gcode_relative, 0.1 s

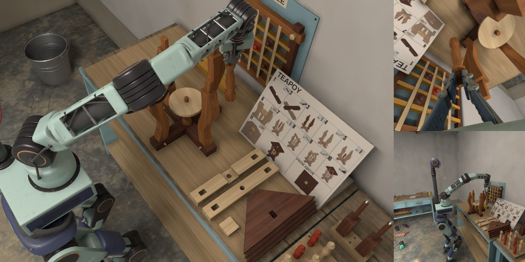R 677 -32 360, 25 30 -92, -86 50 -6, 15. Base. Camera -1 -705 1247, 37 46 -81, 79 -61 1

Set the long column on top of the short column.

G91 G1 X-22.8 Y6.0 Z12.5 A0.5 B0.2 C2.0 S0.2
